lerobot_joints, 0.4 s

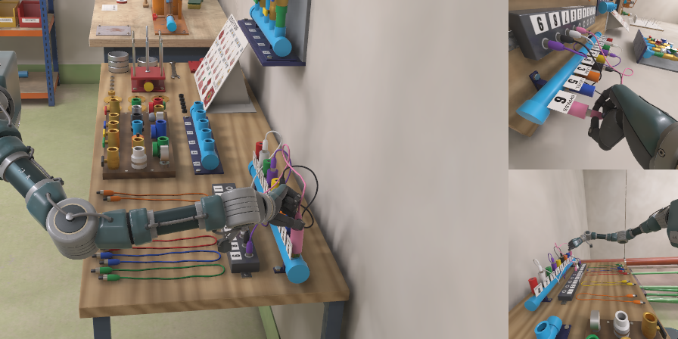R joints 54 47 -37 62 108 -50 -127, 746 -311 148, 87 1 -49, 1 100 3, 0, tips 14 37 104, 18 59 107, 7 45 63, -10 43 56, -22 42 51. Torso joints 646. Base. Camera 368 -1564 915, 18 88 -44, 98 -18 5
{"j1.pos": 54.0, "j2.pos": 46.8, "j3.pos": -37.1, "j4.pos": 61.6, "j5.pos": 108.4, "j6.pos": -49.8, "j7.pos": -126.5, "grip.pos": 0, "thumb_x.pos": 13.5, "thumb_y.pos": 37.2, "thumb_z.pos": 104.4, "index_x.pos": 18.2, "index_y.pos": 59.4, "index_z.pos": 107.5, "middle_x.pos": 6.7, "middle_y.pos": 45.2, "middle_z.pos": 62.5, "ring_x.pos": -9.8, "ring_y.pos": 43.3, "ring_z.pos": 55.6, "little_x.pos": -22.1, "little_y.pos": 41.8, "little_z.pos": 51.1, "t1.pos": 646.2, "forward.pos": 0.0, "left.pos": 0.0, "turn_left.pos": 0.0}

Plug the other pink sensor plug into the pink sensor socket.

{"j1.pos": 54.3, "j2.pos": 46.5, "j3.pos": -37.4, "j4.pos": 60.5, "j5.pos": 107.7, "j6.pos": -50.6, "j7.pos": -126.6, "grip.pos": 0, "thumb_x.pos": 21.7, "thumb_y.pos": 62.0, "thumb_z.pos": 86.3, "index_x.pos": 24.4, "index_y.pos": 31.3, "index_z.pos": 87.0, "middle_x.pos": 6.7, "middle_y.pos": 44.5, "middle_z.pos": 62.7, "ring_x.pos": -9.9, "ring_y.pos": 42.8, "ring_z.pos": 55.7, "little_x.pos": -21.6, "little_y.pos": 41.4, "little_z.pos": 51.3, "t1.pos": 645.2, "forward.pos": 0.0, "left.pos": -0.1, "turn_left.pos": 0.0}
